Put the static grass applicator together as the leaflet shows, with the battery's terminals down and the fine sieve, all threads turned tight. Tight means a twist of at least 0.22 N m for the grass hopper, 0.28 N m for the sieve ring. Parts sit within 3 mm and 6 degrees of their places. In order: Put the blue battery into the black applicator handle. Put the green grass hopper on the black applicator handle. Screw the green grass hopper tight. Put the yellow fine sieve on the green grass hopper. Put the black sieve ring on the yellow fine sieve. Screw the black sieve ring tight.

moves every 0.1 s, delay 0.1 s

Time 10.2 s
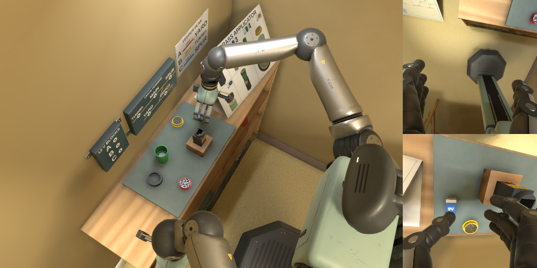C561 R504774429490598485477483404043t500468645i523538647m500530647r477538647e584685431 L484722284500600500545500589126t500576645i523426647m500426647r477426647e520647217

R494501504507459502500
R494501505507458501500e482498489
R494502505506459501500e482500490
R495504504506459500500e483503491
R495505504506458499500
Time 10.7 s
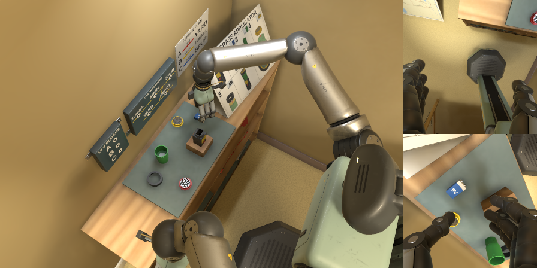C561 R500775432495600492552496415043t500468645i523538647m500530647r477538647e576684426 L484722284500600500545500589126t500576645i523426647m500426647r477426647e520647217

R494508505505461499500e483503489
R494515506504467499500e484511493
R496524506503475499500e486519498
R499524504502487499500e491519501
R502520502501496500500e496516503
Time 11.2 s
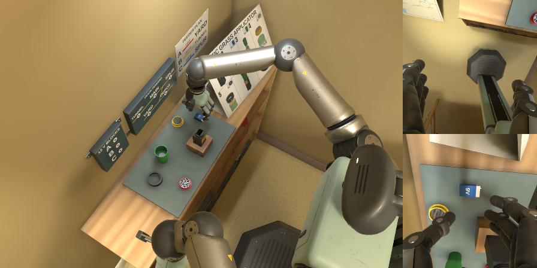C561 R497782436500600499594499465043t500468645i523538647m500530647r477538647e568688423 L484722284500600500545500589126t500576645i523426647m500426647r477426647e521647217

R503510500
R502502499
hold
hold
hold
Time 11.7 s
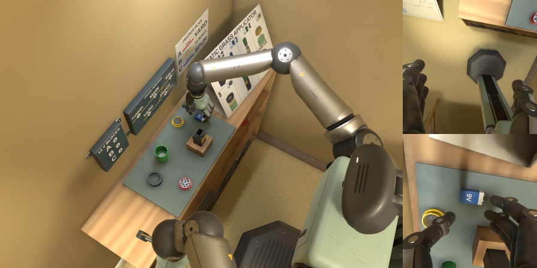C561 R497788436500600500595500468043t500468645i523538647m500530647r477538647e567692424 L484722284500600500545500589126t500576645i523426647m500426647r477426647e521648217

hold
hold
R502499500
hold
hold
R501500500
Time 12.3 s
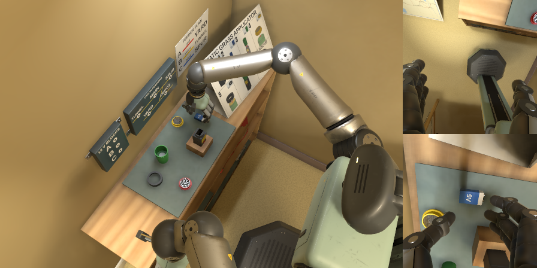C561 R497788436500600500595500468043t500468645i523538647m500530647r477538647e567692424 L484722284500600500545500589126t500576645i523426647m500426647r477426647e521648217

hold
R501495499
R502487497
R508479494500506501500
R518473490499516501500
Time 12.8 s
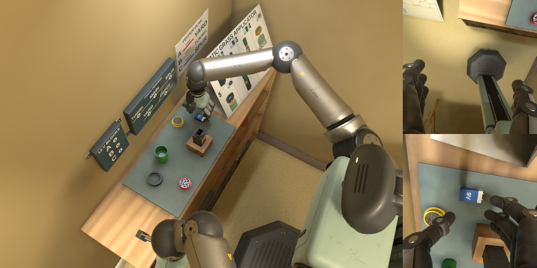C561 R498784435500600500594500465043t500468645i523538647m500530647r477538647e570690425 L484722284501600500545500589126t500576645i523426647m500426647r477426647e521648217

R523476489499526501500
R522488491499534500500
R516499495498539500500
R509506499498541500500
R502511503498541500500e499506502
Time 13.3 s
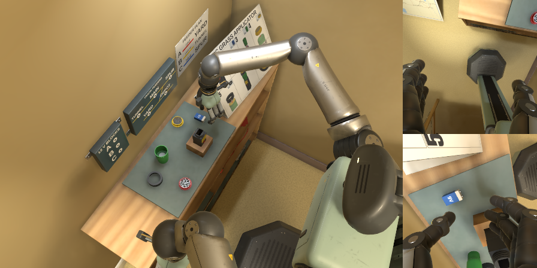C561 R507778432498600498554499416043t500468645i523538647m500530647r477538647e581691431 L484722284500600500545500589126t500576645i523426647m500426647r477426647e521648217

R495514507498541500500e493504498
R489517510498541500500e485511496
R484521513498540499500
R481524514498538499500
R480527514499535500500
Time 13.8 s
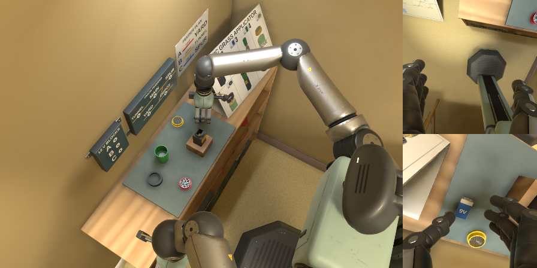C561 R500789438498600495480495402043t500468645i523538647m500530647r477538647e573698429 L484722284500600500545500589126t500576645i523426647m500426647r477426647e520647217

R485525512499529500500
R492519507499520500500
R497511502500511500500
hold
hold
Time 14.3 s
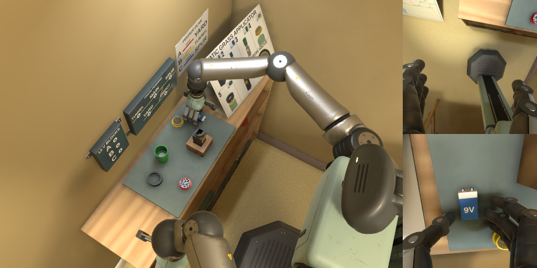C561 R496799442497600495449494414043t500468645i523538647m500530647r477538647e567706427 L484722284500600500545500589126t500576645i523426647m500426647r477426647e521647217

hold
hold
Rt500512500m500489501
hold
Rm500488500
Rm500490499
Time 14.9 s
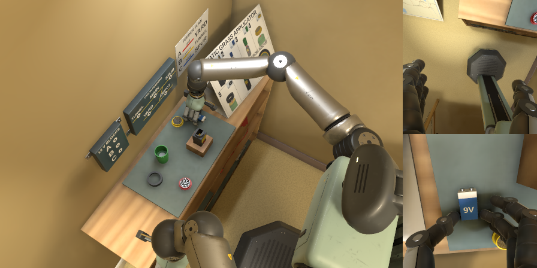C561 R496798442497600495450494414025t500478645i523538647m500520648r477538647e567706427 L484722284500600500545500589126t500576645i523426647m500426647r477426647e521647217

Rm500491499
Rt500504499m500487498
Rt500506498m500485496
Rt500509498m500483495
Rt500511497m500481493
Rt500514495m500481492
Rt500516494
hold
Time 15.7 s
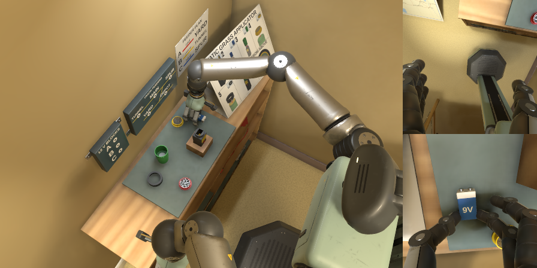C561 R496798442497600495450494414020t500478646i523538647m500516648r477538647e567705427 L484722284500600500545500589126t500576645i523426647m500426647r477426647e521647217

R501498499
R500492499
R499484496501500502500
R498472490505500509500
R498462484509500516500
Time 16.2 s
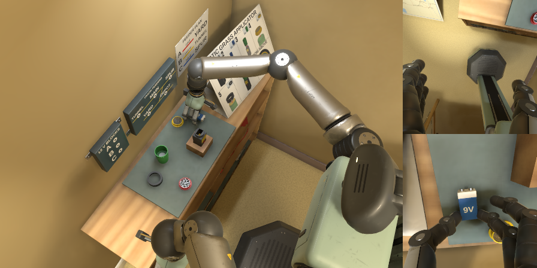C561 R495794441494600497450494414020t500479645i523538647m500517648r477538647e568704428 L484722284501600500545500589126t500576645i523426647m500426647r477426647e521647217

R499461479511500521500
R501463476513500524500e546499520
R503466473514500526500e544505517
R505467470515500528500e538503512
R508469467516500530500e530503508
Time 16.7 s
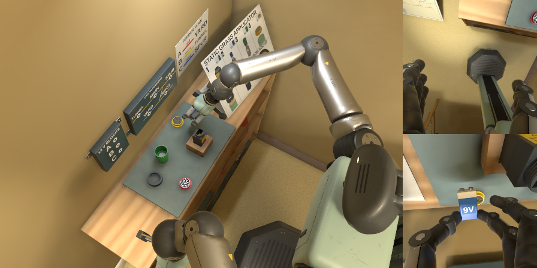C561 R494772428449583524452496413020t500479645i523538647m500517648r477538647e597700439 L484722284501600500545500589126t500576645i523426647m500426647r477426647e520647217

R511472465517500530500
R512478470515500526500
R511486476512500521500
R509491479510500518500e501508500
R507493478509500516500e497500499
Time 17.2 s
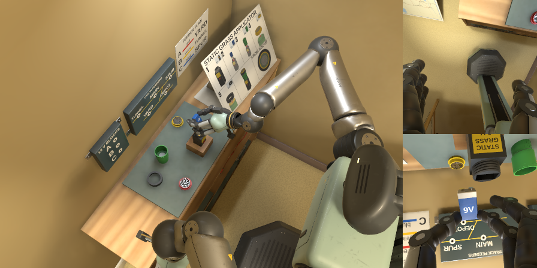C561 R498761414421547541453497412020t500479645i523538647m500517648r477538647e603704441 L484722284500600500545500589126t500576645i523426647m500426647r477426647e520647217

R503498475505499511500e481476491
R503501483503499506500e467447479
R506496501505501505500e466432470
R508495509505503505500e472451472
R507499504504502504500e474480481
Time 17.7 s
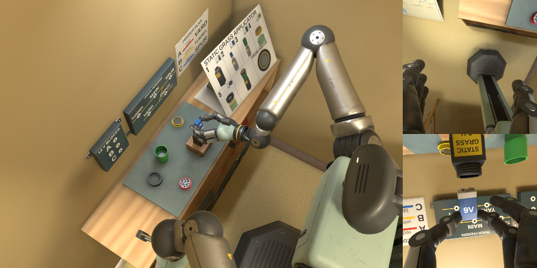C561 R500759408415527545453499412020t500479645i523538647m500517648r477538647e589681431 L484722284501600500545500589126t500576645i523426647m500426647r477426647e520648217

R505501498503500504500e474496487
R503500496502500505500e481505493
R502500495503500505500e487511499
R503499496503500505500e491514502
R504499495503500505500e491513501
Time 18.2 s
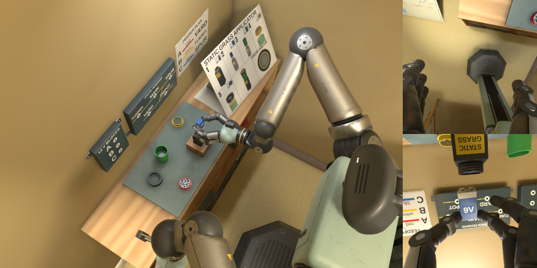C561 R502759407413517546453499412020t500479645i523538647m500517648r477538647e580682428 L484722284501600500545500589126t500576645i523426647m500426647r477426647e520648217

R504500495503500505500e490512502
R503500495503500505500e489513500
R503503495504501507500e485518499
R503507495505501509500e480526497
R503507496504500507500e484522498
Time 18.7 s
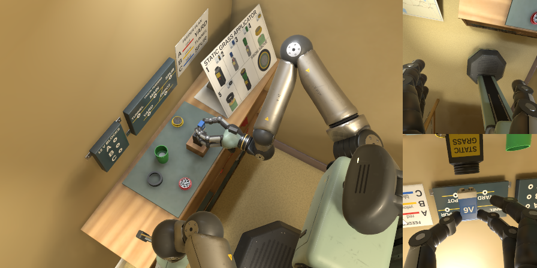C561 R503760404412503548452500412020t500479645i523538647m500517648r477538647e573692428 L484722284500600500545500589126t500576645i523426647m500426647r477426647e520648217

hold
hold
hold
R498502502500500502500
R495506503500500503500e490508496
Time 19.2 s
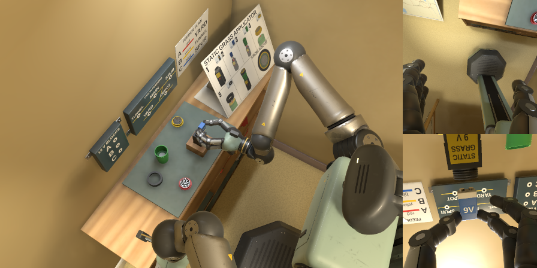C561 R503762404412499548452499412020t500479645i523538647m500517648r477538647e571695427 L484722284500600500545500589126t500576645i523426647m500426647r477426647e521648217

R496508502e492511497
R499509500500500501500e495513500
R501510499e497517502
R502512500e498520503
R502514500e498522502
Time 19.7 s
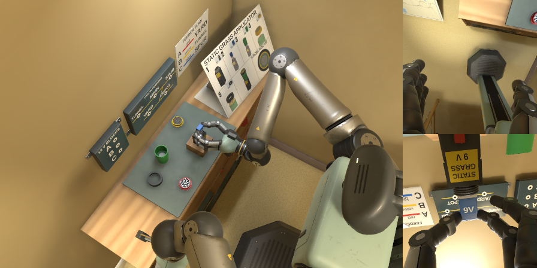C561 R502767405412498548452499412020t500479645i523538647m500517648r477538647e568703428 L484722284500600500545500589126t500576645i523426647m500426647r477426647e521648217

R501515499e497522501
R501512499e497516500
R501508500e498511499
R501504499e498506499
Re499503500
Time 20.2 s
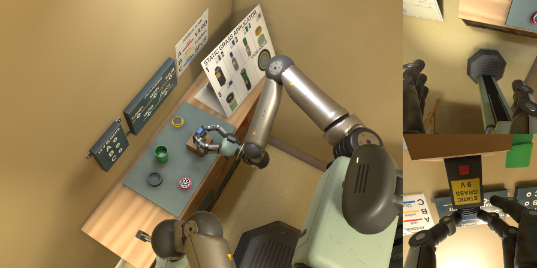C561 R501773405412497548452499412020t500479645i523538647m500517648r477538647e568711428 L484722284500600500545500589126t500576645i523426647m500426647r477426647e520647217

hold
Rt500502500m500492497
Rt500492500i500488500m500509498r500488500
Rt500487500i500491500m500515497r500492500
Rt500483499i500496500m500520497r500497500e501503501
